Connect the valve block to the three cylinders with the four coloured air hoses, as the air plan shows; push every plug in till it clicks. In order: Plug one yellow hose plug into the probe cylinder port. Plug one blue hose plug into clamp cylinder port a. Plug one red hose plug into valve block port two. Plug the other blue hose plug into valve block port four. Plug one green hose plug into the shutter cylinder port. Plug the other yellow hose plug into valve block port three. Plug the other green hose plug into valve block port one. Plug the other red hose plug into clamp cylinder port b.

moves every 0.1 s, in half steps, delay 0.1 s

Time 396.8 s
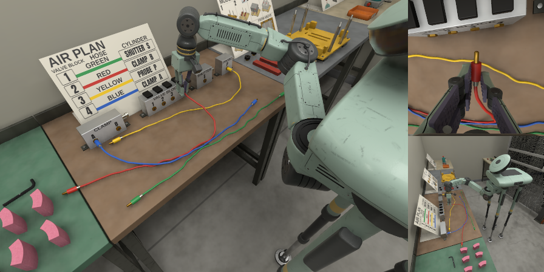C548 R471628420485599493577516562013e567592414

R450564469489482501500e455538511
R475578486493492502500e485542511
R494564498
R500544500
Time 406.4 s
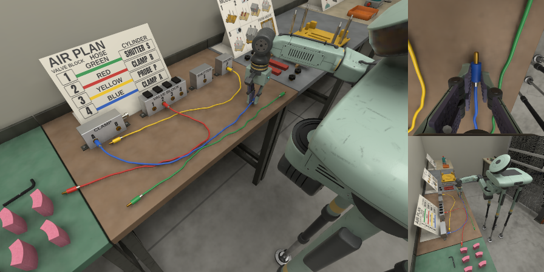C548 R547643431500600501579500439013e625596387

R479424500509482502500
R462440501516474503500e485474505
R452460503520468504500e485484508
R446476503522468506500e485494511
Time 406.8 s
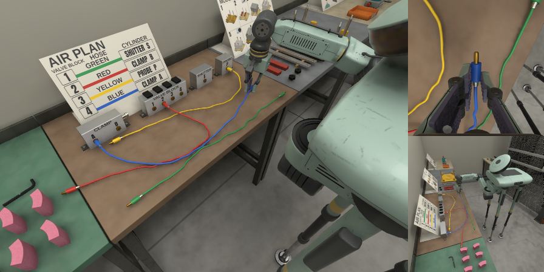C548 R540630432497599510589508455013e622591388

R446486503523468504500
R449492503521470503500
R449496503520470502500
R449500503518468500500
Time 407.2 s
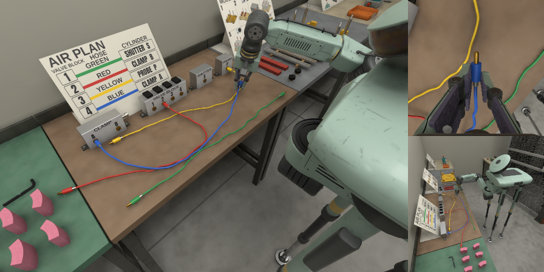C548 R529628432491596525596515478013e619591392

R448500502517466499500
R446500501514464496500e473498522
R445500502508464494500e465494525
R445500502501464493500e458498530
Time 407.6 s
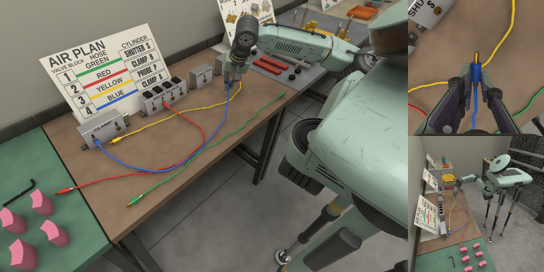C548 R517628433486594531599513506013e612591397

R446500501495464493500e454504531
R450500499491464492500e452504530
R450500499487466494500
R450500499484468494500
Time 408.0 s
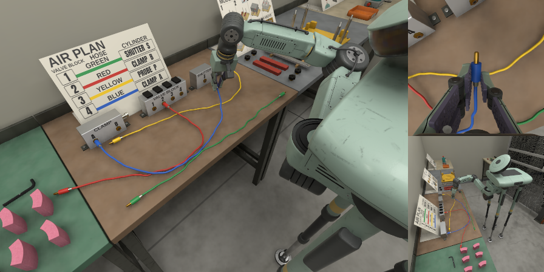C548 R506628433484597521595509531013e602592404

R450500499483468495500
R450500499481468497500
R448502499480468498500
R445506499480468498500
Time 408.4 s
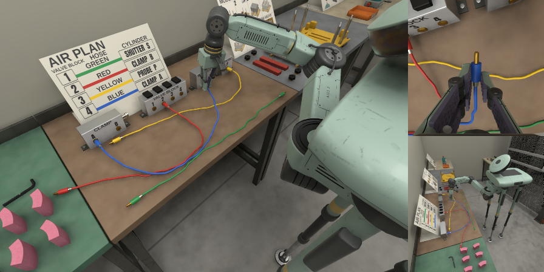C548 R495628433484599503585512552013e589595410

R439516500480468498500e426516523
R436530500483470501500e432522520
R452552500490480502500e457534516
R473570500496490502500e482540511
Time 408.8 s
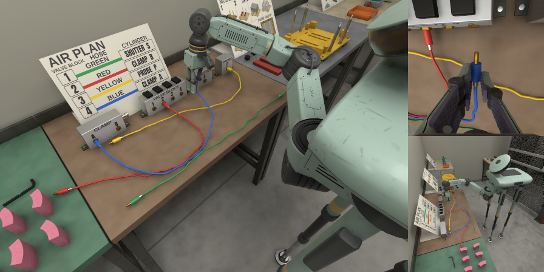C548 R483635433486598487572519566013e574600415

R489564501
R497540500
R501520498
hold
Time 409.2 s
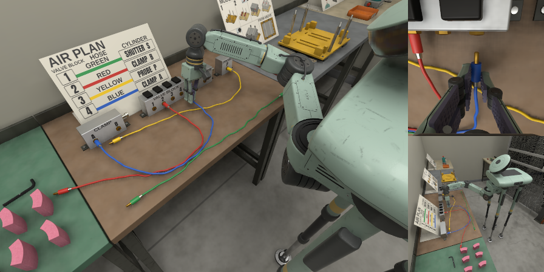C548 R481645433485598487571520567013e575606416

hold
R492498512500498500500
R484498521500496500500
R483500517500496500500
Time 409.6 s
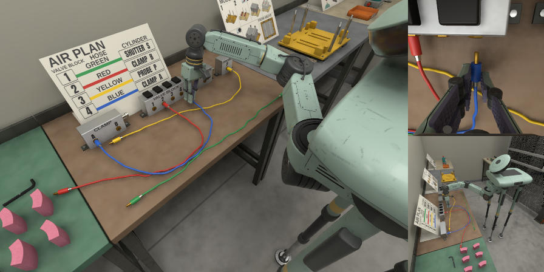C548 R480644435485598486570520568013e572606416

R487502512
R488500514
R487498515502500501500
R487498515
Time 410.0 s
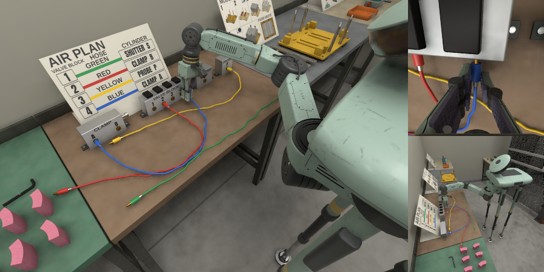C548 R477645438486598486570520569013e569606416

R485498517503502503500
R484498518503502505500e496492499
R484496518e493492499
R484496518505502504500
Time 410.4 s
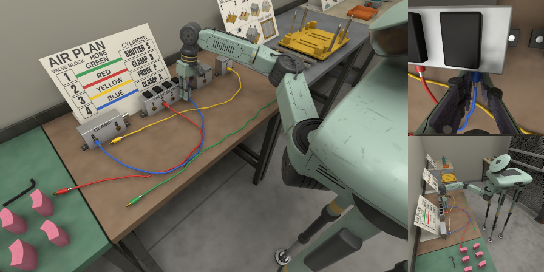C548 R475645440485598486570521569013e566605416

R487496515505504504500
hold
hold
R492496509505500504500
R498498506503498503500
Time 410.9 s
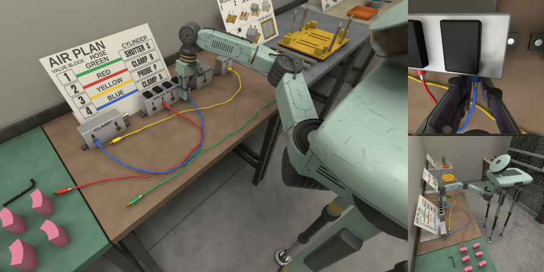C548 R475645440485598486570520568013e566605417

R502498501502498501500
R501498498500498500500
R501498498
hold
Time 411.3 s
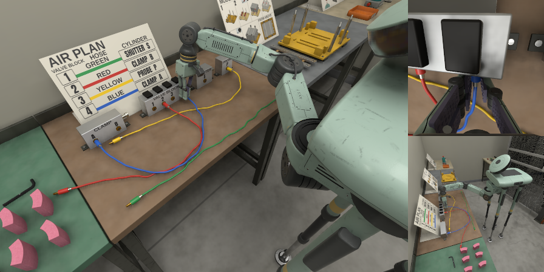C548 R475645440485598486569520569013e566605417

hold
R501498498500500500511
hold
hold
hold
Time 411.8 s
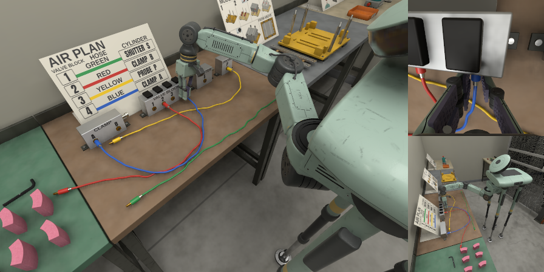C548 R475644440485598486569520569024e566605417

hold
hold
R502494501
R503480505
R506456508500502500500
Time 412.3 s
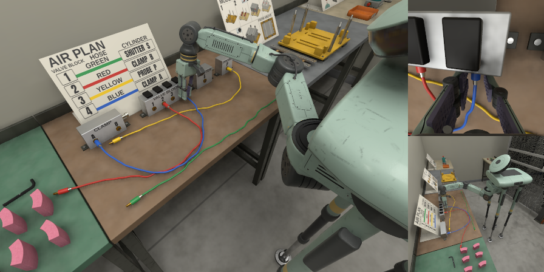C548 R476643440485598486569520569024e566604416

R512434511501504498500
R535426512505512497500e516454490
R565438511511522496500e556452485
R580458509515530498506
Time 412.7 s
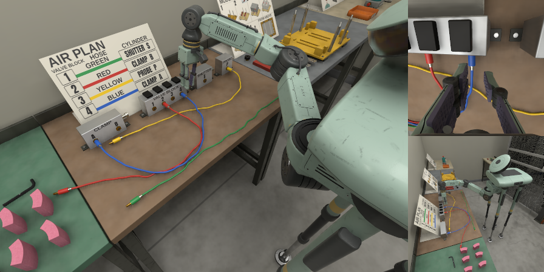C548 R483629442486599491576516564024e571596414

R583478506518534497500
R575492505520532499500
R573498505520532499500
R571500504518532500500e576484468
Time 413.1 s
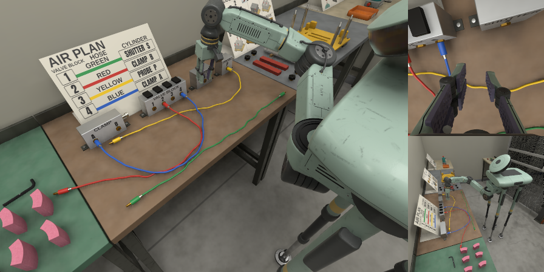C548 R500626444487599510589507544030e590592409

R567500503519530503500e573484466
R567500503517532505500e571490464
R567500503514534505500e563494465
R570500503512536505500e563498462
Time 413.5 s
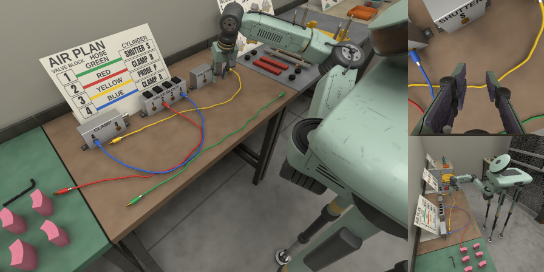C548 R515626444488596526597506522030e605590401

R570500503509536508500e557500462
R570500503505536510500e556502461
R572500502501536508500e553504461
R572500502496536507500e546506463
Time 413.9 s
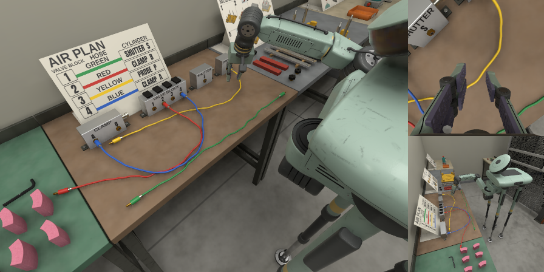C548 R530626445490594533599512496030e618591393

R574500501491536508500e540508466
R571500501486534507500e532504470
R571500501483534504500e527500473
R569502500482534503500e523502477
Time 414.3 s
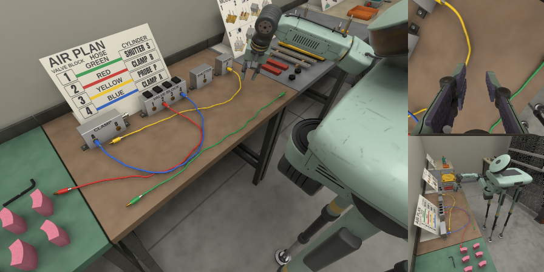C548 R545626445493596527594515469030e625592386

R569500500479532503500e518498479
R572500500479532503500
R575500499479532500500
R579504501480532498500
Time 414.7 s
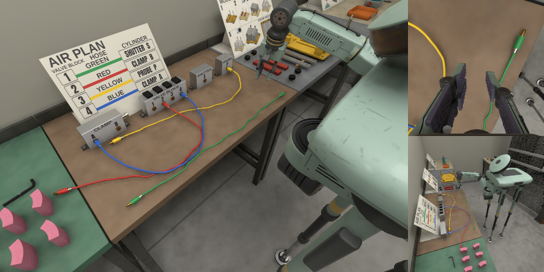C548 R561626445496599513583510446030e629592381

R588508500479532497500
R585520500483528495500e518502476
R567540500490524496500e520510477
R543550500494518498500e517516483
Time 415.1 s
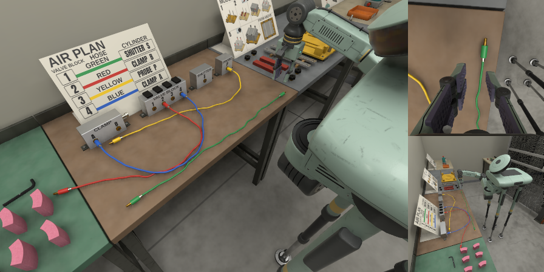C548 R578631445499600501570501428030e634593376

R518546500
R504530501
hold
hold
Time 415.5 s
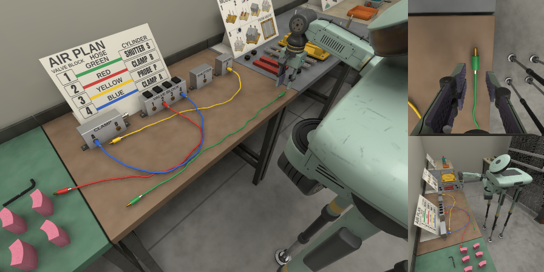C548 R581637445500600500567500426030e635596375

hold
R498506499
R497514500
R496528499
R496538499500502500500
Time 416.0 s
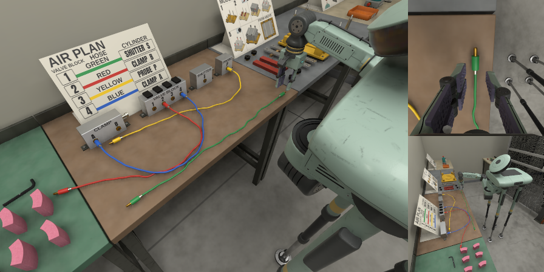C548 R580639445500600500567500426030e636598375

R497544500
R498542499
R500530500
R500520500
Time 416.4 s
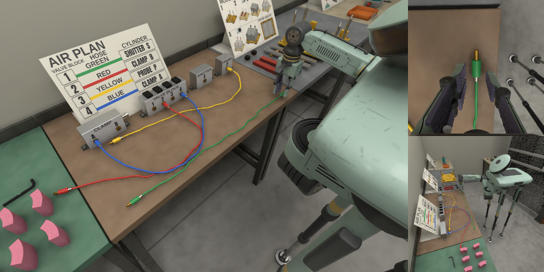C548 R580648444500600500567500425030e637603376

hold
hold
hold
R500500500500500500470
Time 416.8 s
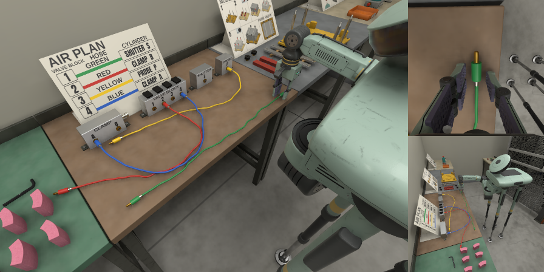C548 R580650444500600500567500425030e637603376

hold
hold
hold
hold
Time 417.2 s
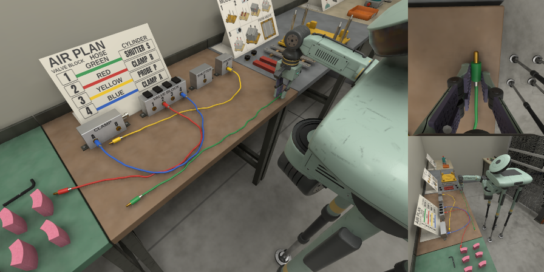C548 R580650444500600500567500425014e637603376

hold
hold
hold
hold
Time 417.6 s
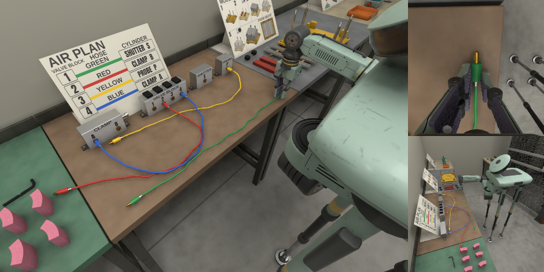C548 R580650444500600500567500425013e637603376

hold
R500486500e496486502
R500468500e496476499
R500442500501496498500e492468501
R497424500505492497500e490462499
